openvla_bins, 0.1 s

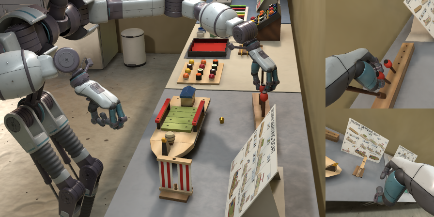R -177 64 1499, 7 89 44, 85 18 -50, 16, tips 24 32 133, 26 84 135, 9 54 93. L 433 -90 1980, 6 89 45, -71 -28 65, 23, tips 21 -35 153, 34 -77 155, 9 -79 154. Base. Camera 1000, -6 -89 -45

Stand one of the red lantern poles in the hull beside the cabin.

128 128 128 128 128 128 34 128 128 128 128 128 128 128 128 128 122 118 127 128 123 125 17 128 128 128 128 128 128 128 128 128 128 128 128
